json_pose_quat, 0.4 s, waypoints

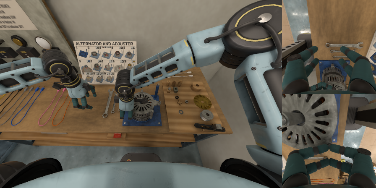R 349 71 111, 0 9 -100, -100 1 0, 0, tips 19 -8 108, 19 9 108, -19 5 107, -19 -5 107. L 379 258 164, 1 0 -100, 100 0 1, 55, tips 19 35 132, 19 -36 131, -19 -35 131, -19 35 131. Base. Head 0 54. Camera 125 -1 577, 58 0 -81, 0 -100 0
{"right": {"position": [0.349, 0.071, 0.111], "rotation": [0.031, -0.701, 0.712, 0.030], "gripper": 0.000, "thumb": [0.019, -0.008, 0.108], "index": [0.019, 0.009, 0.108], "middle": [-0.019, 0.005, 0.107], "ring": [-0.019, -0.005, 0.107]}, "left": {"position": [0.379, 0.258, 0.164], "rotation": [0.002, 0.708, 0.706, 0.002], "gripper": 0.055, "thumb": [0.019, 0.035, 0.132], "index": [0.019, -0.036, 0.131], "middle": [-0.019, -0.035, 0.131], "ring": [-0.019, 0.035, 0.131]}, "base": [0.000, 0.000, 0.000], "head": [0.001, 0.950]}

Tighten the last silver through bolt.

{"right": {"position": [0.364, 0.066, 0.109], "rotation": [0.040, -0.323, 0.946, 0.015], "thumb": [0.019, 0.001, 0.101], "index": [0.019, -0.005, 0.098], "middle": [-0.019, -0.006, 0.098], "ring": [-0.019, 0.006, 0.098]}, "left": {"position": [0.379, 0.259, 0.164], "thumb": [0.019, 0.036, 0.131], "index": [0.019, -0.035, 0.131], "ring": [-0.019, 0.034, 0.131]}, "head": [0.000, 0.950]}
